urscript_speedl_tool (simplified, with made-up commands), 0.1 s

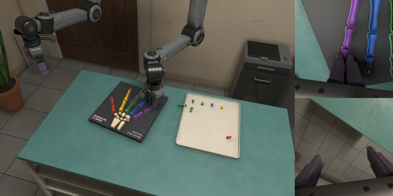R -494 705 897, 0 100 0, 46 0 -89, 94. L 31 858 793, 0 100 0, -63 0 77, 9. Base. Camera 892, 0 72 70, 100 0 0

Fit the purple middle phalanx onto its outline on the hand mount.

right: speedl(in_tool([0.000, 0.000, 0.000, 0.00, 0.00, 0.00]), a=5)
right: rq_move(0)
left: speedl(in_tool([0.000, 0.000, 0.000, 0.00, 0.00, 0.00]), a=5)
left: rq_move(191)
set_base([0.000, 0.000, 0.00])
